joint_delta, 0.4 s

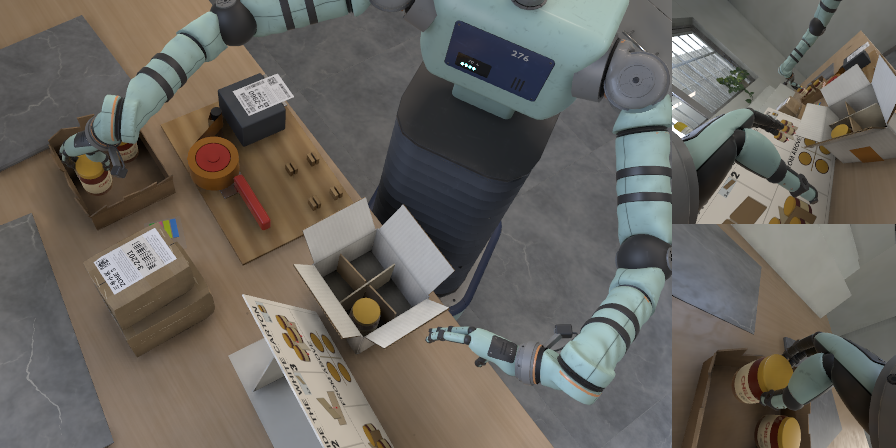R joints 53 65 -35 55 65 -94 92, 559 -619 146, -12 -5 -99, 39 -92 0, 45, tips 13 9 105, 17 68 105, 3 66 105. L joints 60 40 -22 65 135 -94 -36, 595 149 237, 4 -42 -91, -10 90 -42, 81, tips 13 10 103, 18 -89 104, 3 -89 105. Torso joints 237. Base. Camera 1031 52 1282, -46 -15 -88, -45 89 8

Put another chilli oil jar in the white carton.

R477587529699610379558485t503534490i499477494m501488496 L499499500498499500498500t500500500i500500500 T501 B500500500
